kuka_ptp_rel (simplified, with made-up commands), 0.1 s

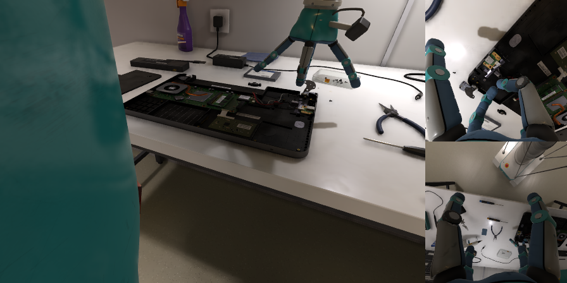R joints 118 27 -74 78 115 -97 -12, 418 22 316, 0 0 -100, 0 100 0, 126, tips 0 -73 123, 72 0 123, 0 72 123, -72 0 123. L joints 57 63 -51 93 -101 93 -108, 493 362 62, -1 3 -100, -84 -55 0, 2, tips 0 11 119, 95 0 109, 0 -5 118, -93 0 111. Torso joints 364. Camera 122 76 211, 41 71 -57, 87 -50 0

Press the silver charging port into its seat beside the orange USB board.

L: PTP_REL {A1 -0.22, A2 -0.05, A3 -0.12, A4 0.14, A5 -0.16, A6 -0.26, A7 0.13}
L: GRIP(0.0)
L: SET_thumb({thumb_x 0.0, thumb_y -9.1, thumb_z -5.1})
L: SET_index({index_x -1.9, index_y 0.0, index_z 2.0})
L: SET_middle({middle_x 0.0, middle_y 13.4, middle_z -7.7})
L: SET_ring({ring_x 2.4, ring_y 0.0, ring_z 2.3})
